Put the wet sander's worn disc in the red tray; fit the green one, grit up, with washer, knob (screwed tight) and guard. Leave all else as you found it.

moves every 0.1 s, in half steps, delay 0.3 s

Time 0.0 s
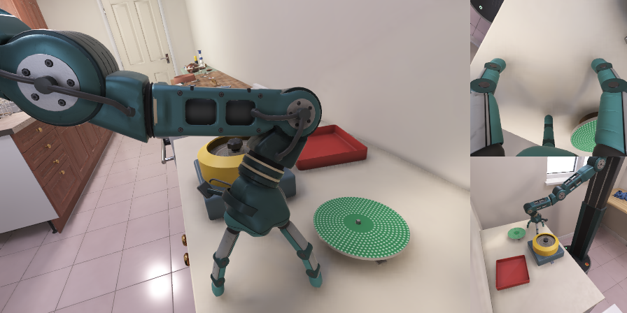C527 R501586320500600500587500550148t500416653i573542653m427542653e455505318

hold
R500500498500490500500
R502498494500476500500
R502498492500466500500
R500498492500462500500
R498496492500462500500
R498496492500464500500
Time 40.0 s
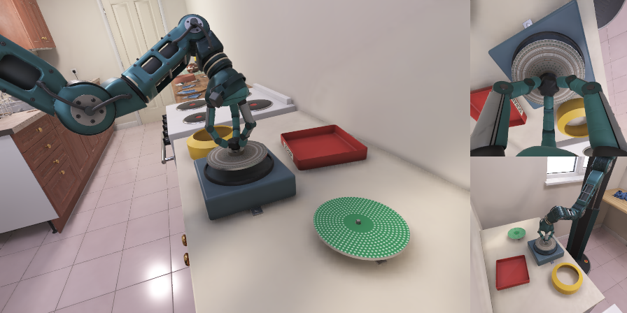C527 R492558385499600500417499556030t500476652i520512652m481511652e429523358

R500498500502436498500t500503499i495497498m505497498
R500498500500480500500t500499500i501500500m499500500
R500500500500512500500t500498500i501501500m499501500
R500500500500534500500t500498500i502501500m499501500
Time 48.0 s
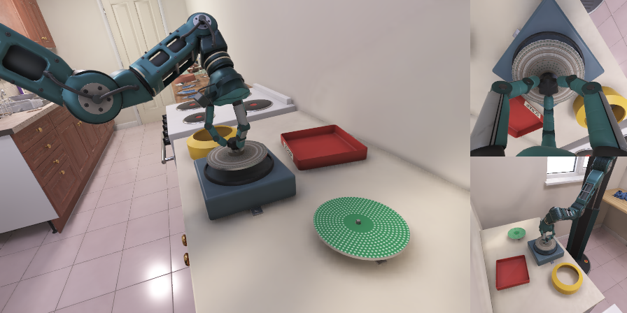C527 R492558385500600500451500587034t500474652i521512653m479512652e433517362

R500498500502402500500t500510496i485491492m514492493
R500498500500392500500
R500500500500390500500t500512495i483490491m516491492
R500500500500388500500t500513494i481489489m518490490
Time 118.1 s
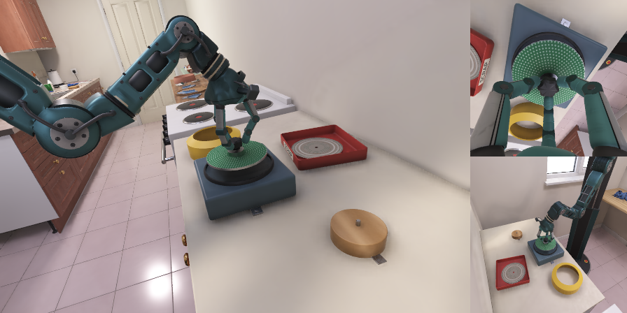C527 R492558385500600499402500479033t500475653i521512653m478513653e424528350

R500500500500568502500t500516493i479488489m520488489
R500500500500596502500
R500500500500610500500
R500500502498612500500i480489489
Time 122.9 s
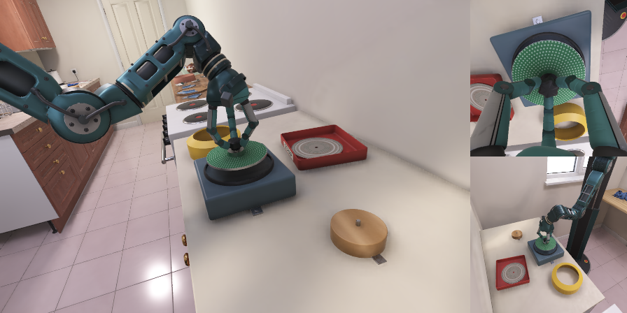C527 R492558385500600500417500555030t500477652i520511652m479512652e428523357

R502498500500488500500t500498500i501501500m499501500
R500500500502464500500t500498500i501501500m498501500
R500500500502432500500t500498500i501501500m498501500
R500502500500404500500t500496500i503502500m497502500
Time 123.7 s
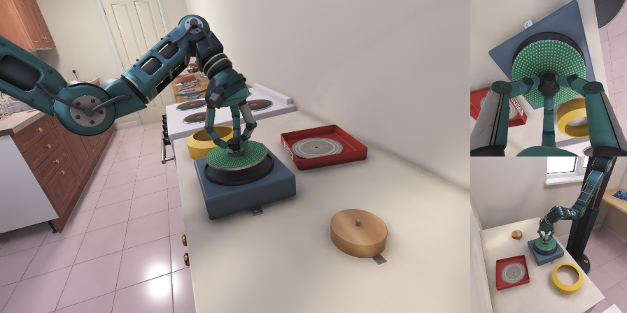C527 R492558385500600500417500557037t500474652i523513653m476514652e428523357

R500500500502434498500t500504500i495497500m505497500
R500500500502476500500t500503499i495497498m505497498
Rt500509496i487493493m513493494
Rt500515493i480489488m520489489
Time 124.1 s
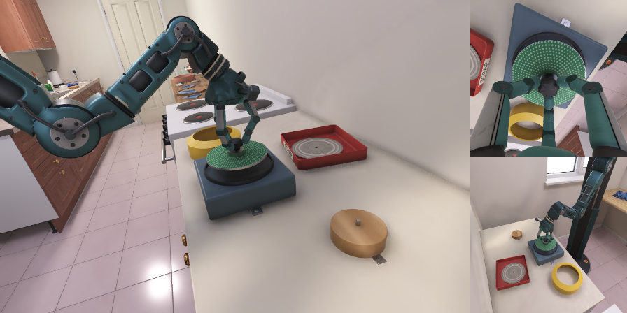C527 R492558385500600499402500479033t500475652i521512653m478513653e424528350

Rt500516493i479488488m520488489
Rt500515493
R500500500500502500500
R500500500500516500500i480489489
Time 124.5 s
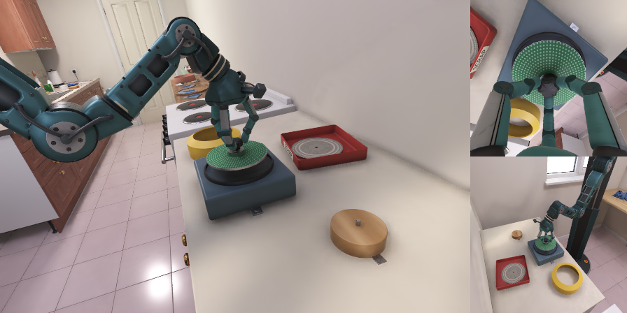C527 R492558385500600500405500469030t500477652i520511652m479512652e424529348

R500500500500536500500
R500500500498568500500
R500500500498596500500
R500500500500608500500
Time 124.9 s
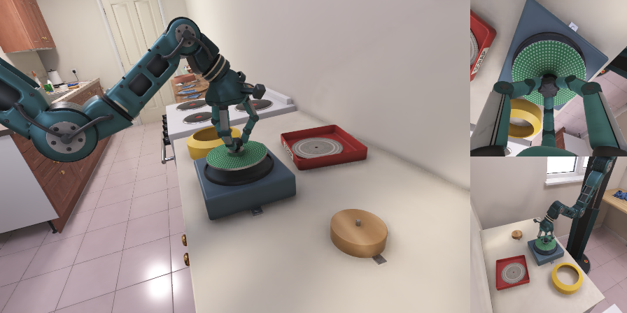C527 R492558385500600500404500474029t500477652i520511652m480512652e424528349

R500500500500612500500
R500500502498612500500
R502500500498604500500t500511495i485491492m515491492
R502498500500564500500t500504499i495497498m505497498
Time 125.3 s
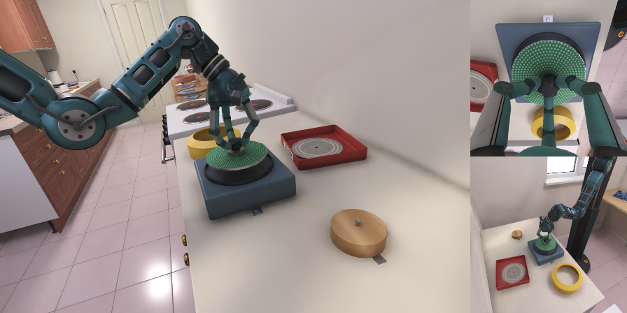C527 R492558385500600500407500536029t500477652i519511652m480512652e426525355

R502498500500520500500t500499500i501500500m499500500
R502498500500486500500t500499500m499501500
R500500500500464500500t500498500i501501500m498501500
R500500500500434500500t500498500i501501500m498501500
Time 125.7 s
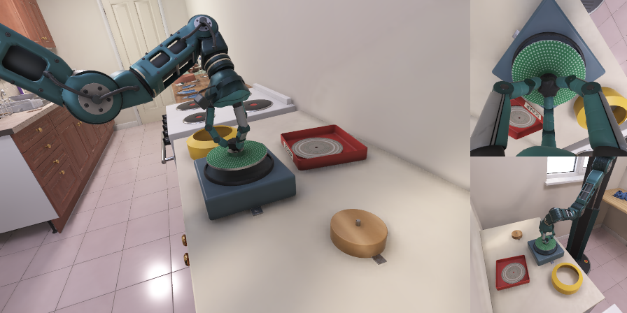C527 R492558385500600500452500588030t500477652i520512652m479512652e433518361

R500502500500404500500t500496500i502501500m497502500
R500500500500390500500
R498500498500390500500t500503500i497498500m503498500
R500500498502390500500i495497500
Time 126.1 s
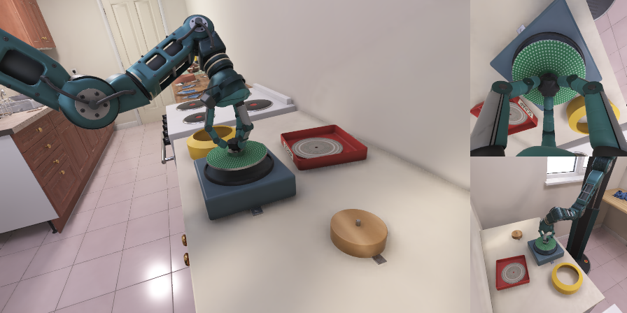C527 R492558385500600499431500572035t500474652i522513653m477513652e430520359

R500500498502396500500
R502500500500434498500t500499500i499500500m504497500
Rt500504499i494497498m505497498
R500500500500512500500t500510496i486492493m513493494
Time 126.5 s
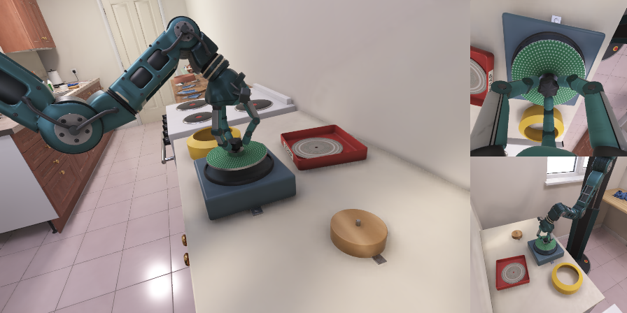C527 R492558385500600499400500498034t500475652i521512653m478513653e425527351

R500500500500536500500t500516493i479488488m520489489
R500500500500568502500t500513494i482489490m517490491
R500500500500596502500
R500500500500610500500t500513495m518490491
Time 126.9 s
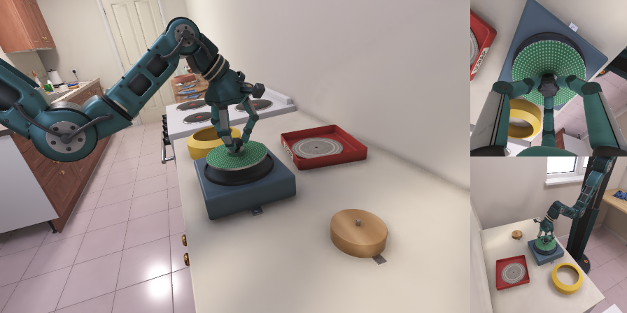C527 R492558385501600500404501473031t500476652i520512653m479512653e424528349

R500500500500612498500t500514494i480488489m520489489
R500500500498612500500
R502498500498604500500t500511495i484491492m515491492
R502498500498564500500t500504499i495497498m505497498
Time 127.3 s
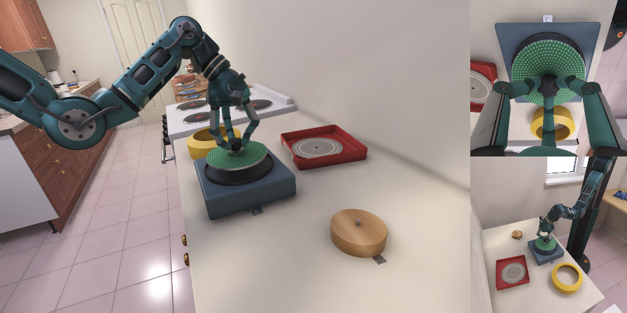C527 R492559385499600500407500536030t500477652i519511652m480512652e427525355

R502498500500520500500t500499500i501500500m499500500
R502498500502488500500t500498500m499501500
R500500500502466500500t500498500i501501500m498501500
R500500500500432500500t500498500i501501500m498501500
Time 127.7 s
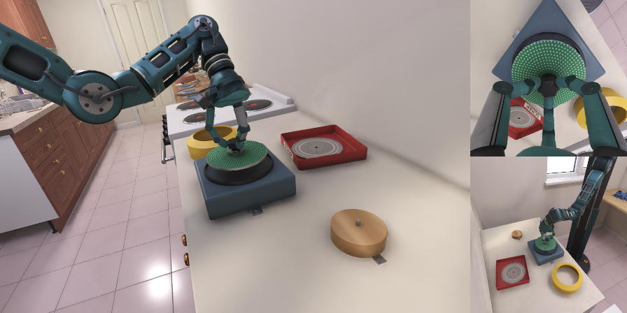C527 R492559385500600499451501587030t500477652i520512652m479512652e433517362

R500502500500404500500t500497500i502501500m497502500
R500500500500392500500i502501499
R498500498500390500500t500502500i496498499m502499500
R500500498502388498500t500504501i495497500m504498500
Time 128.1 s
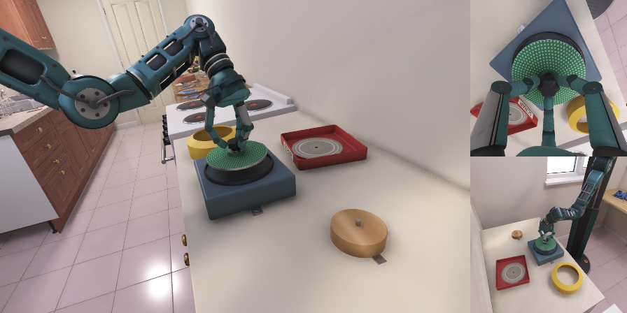C527 R492558385499600500430500572035t500474652i522513653m477513652e431520359

R500500498502396498500i496498500
R500500498500434498500t500504500i501500500m504498500
R500500500500478500500t500504498i495497497m504498498
R500502502500512502500t500509496i488493495m512493495
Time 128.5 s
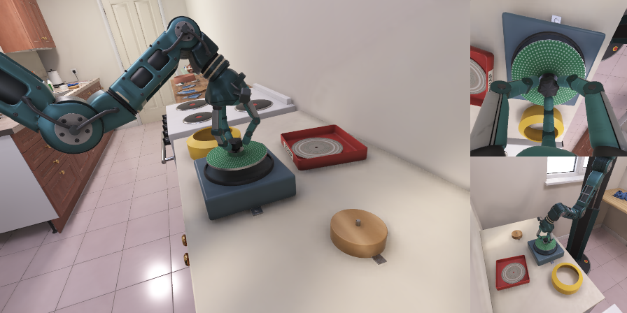C527 R492558385500600499400500498035t500474652i521512652m477513652e425527351

R500502500500536500500t500512495i484491493m515491493
R500500500500568500500m515491493
R500500502500598500500t500512495i484491492m517490492
R500500502500610500500t500511495i486492493m516491492
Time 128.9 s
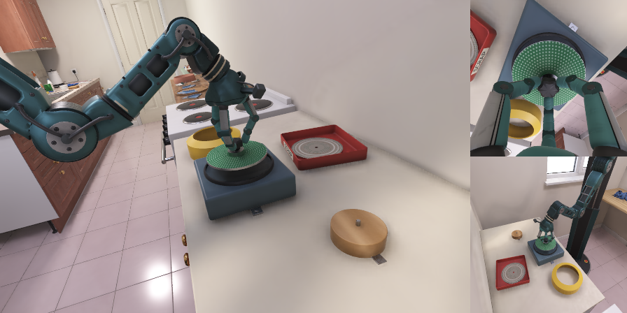C527 R493559385500600500404500473032t500476652i520512652m478513652e424528349

R500500502500612500500t500513494i483491492m518490491
R500500502498612500500t500514494i481490491m519489490
R502498502498604500500t500512495i485492492m515491492
R502498500498564500500t500504499i495497498m505497498
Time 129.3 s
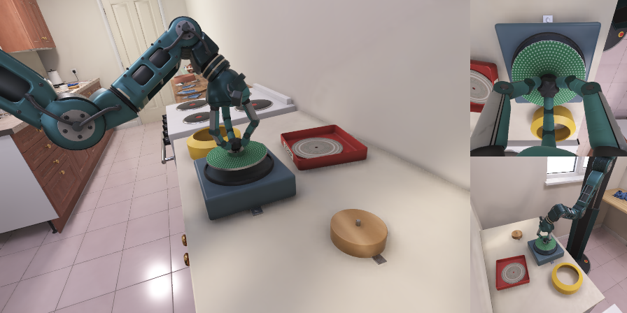C527 R492559385500600500407500536030t500477652i519511652m479512652e426525355

Rt500499500i501500500m499500500
R502498500500490500500t500498500m499501500
R502500500500466500500t500498500i501501500m498501500
R500500500500432502500t500498500i501501500m498501500
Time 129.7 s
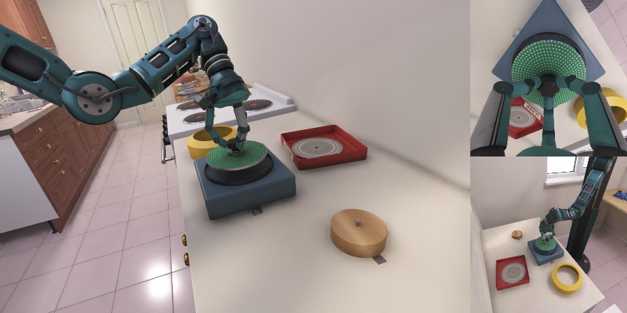C527 R492559385500600499451501587031t500477652i520511652m479512652e433518361

R500502500500404502500t500497500i502501499m497502500
R500500498502392500500m498501500
R498500498502390498500t500503500i499500500m502499500
R498500498500388498500i501501500m504498500
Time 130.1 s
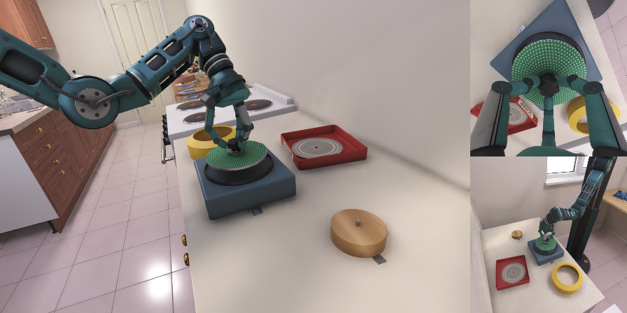C527 R492558385500600499430500572036t500474652i522513653m477513652e431520359

R500500498500396500500t500504500
R502500500500434500500t500499500i501501500m504498500
R500502500500478500500t500501500m501500500
R498502500500512500500t500506498i492496498m508495497
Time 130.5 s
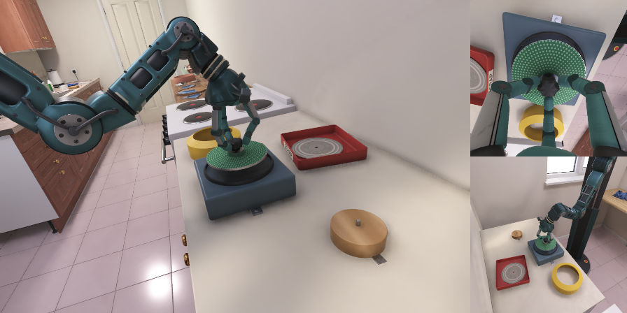C527 R492559385500600500400500498036t500474652i523513652m477513652e424528351

R498500498500536500500t500511496i487492495m513492494
R500500498500570500500t500511496i487493495
R500500498500598500500t500511495m513492493
R500500500500608500500t500511495i488493495m514492493
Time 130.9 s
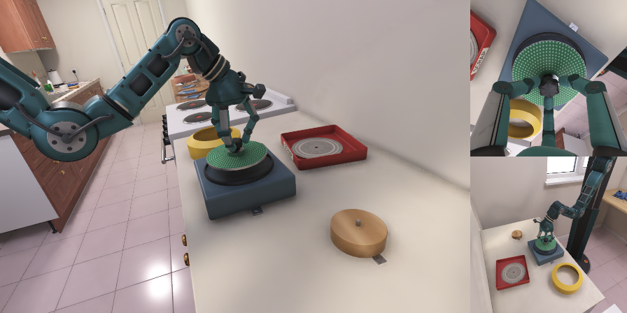C527 R492559385500600500404500473034t500476652i523513652m479512652e424528349

R500500500498610500500t500513495i486492494m516491492
R500500500498612500500t500514494i484491492m517490491
R500498500500604500500t500511495i487493494m514492493
R500498500500564500500t500504498i496497498m505497498
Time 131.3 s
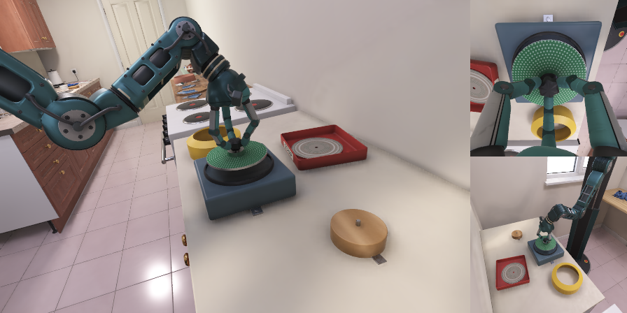C527 R492559385500600500407500536030t500477652i521512651m480512652e426525355

R500498500500520500500t500499500i501500500m499500500
R500498500500488500500t500498500i501501500m499501500
R500500500500466500500t500498500i501501500m498501500
R500500500500432500500t500498500i502501500m498501500
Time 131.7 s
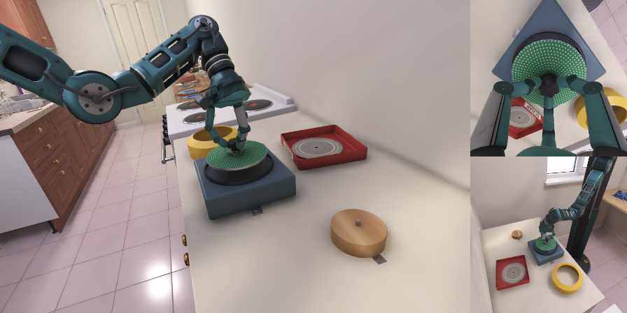C527 R493559385500600499451500587030t500477652i521512651m480512652e433517361

R498500500500404500500t500497500i502501500m498501500
R500500498500392500500t500498500
R500500498502388500500t500502501i499499501m502499501
R500500498502388500500t500504501i497498501m504498501
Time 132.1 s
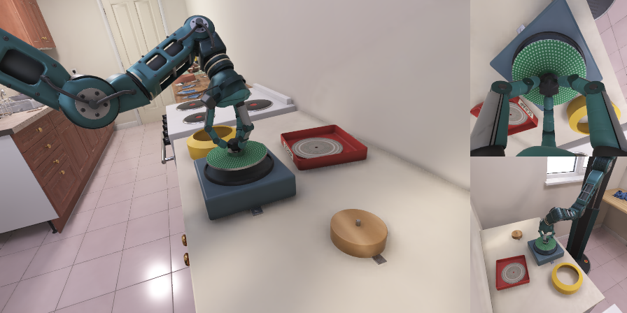C527 R493559385500600499437500578035t500475652i523513652m478513652e430520359

R500500498500396500500t500504500m504498500
R500500500500434498500t500506500i495497500m505497500
Rt500501500i495497500m501499499
R500500498500496500500t500504498i495497497m506496497
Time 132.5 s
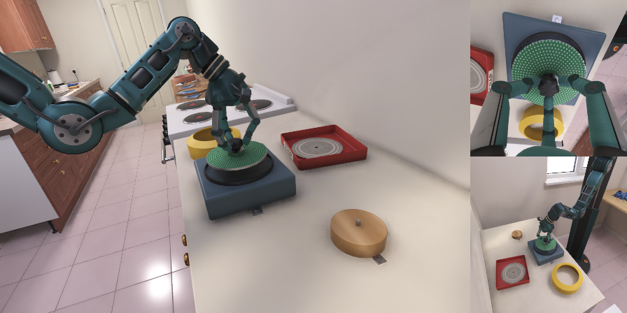C527 R492559385500600500400500498035t500475653i523513653m478513653e425527351

Rt500509495i488493493m514492493
Rt500513494i485492492m517490491
Rt500512495m516491492
R500498500500504500500
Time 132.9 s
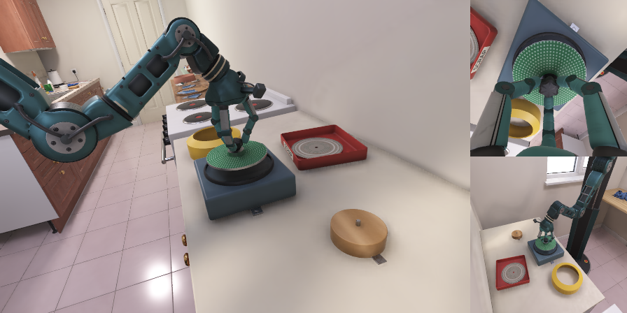C527 R492558385501600500405501469032t500476653i521512653m478513653e424529348

R500500500500518500500
R500500500500536500500
R500500500500568500500
R498500500500596500500
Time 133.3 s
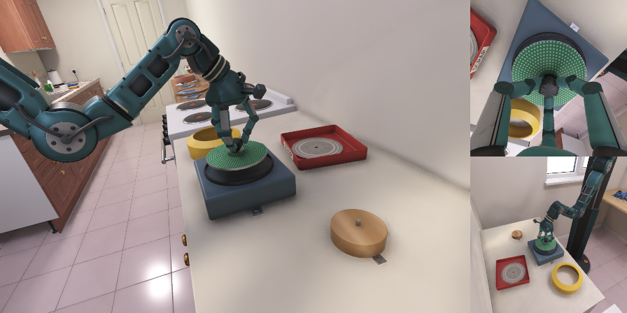C527 R492559385501600500405500470030t500477652i520512652m479512652e424529348

R500500500500608500500t500512495i485492493m517490492
R500500500500610502500t500514494i483491492m519489491
R500500500500612500500t500515493i481489490m521488489
R500500500498604500500t500512495i485491493m516490492
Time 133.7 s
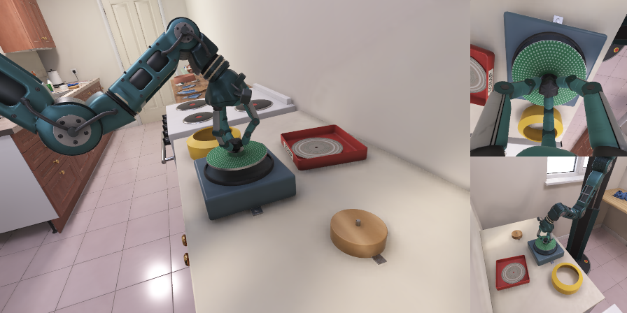C527 R492559385500600500401500517030t500477652i520512652m479512652e425527353

R500498500498564500500t500504499i495497498m506497498
R500498500500520500500t500499500i501500500m499500500
R500498500500488500500t500498500i501501500m499501500
R500500500500466500500t500498500i501501500m498501500
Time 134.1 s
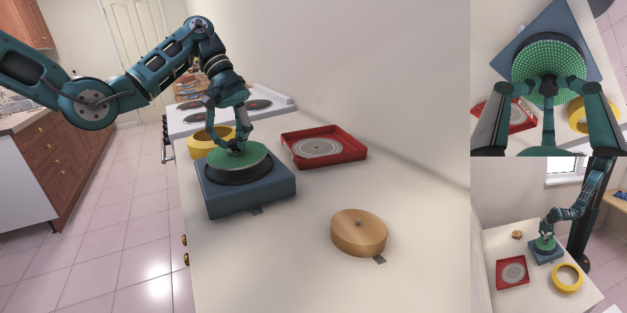C527 R492559385500600500444500583030t500478652i520512652m480512652e432519361

R500500502500432500500t500498500i502501500m498501500
R500502500500404502500t500496500i503502500m497502500
R500500498500392500500
R500500498502390500500t500503500i497498500m504498500
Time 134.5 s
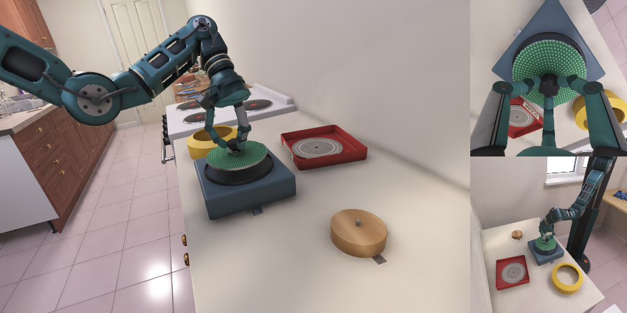C527 R492559385500600499442501582034t500475652i522513652m478513653e432519361

R500500498502388500500
R500500498500396498500t500505500m505497500
R500500500500434498500t500505500i496497500
R500500500500478500500t500503499i496498498m506497497
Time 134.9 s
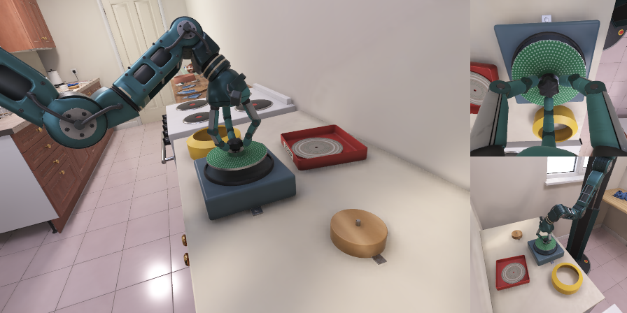C527 R492559385499600500402500519039t500472652i524514652m476514653e426526353

R500500500500512500500t500508496i488493494m513492493
R500502500500536500500t500511494i485491492m517490491
R500500500500568500500t500511495i486492493m516491492
R500500500500596500500
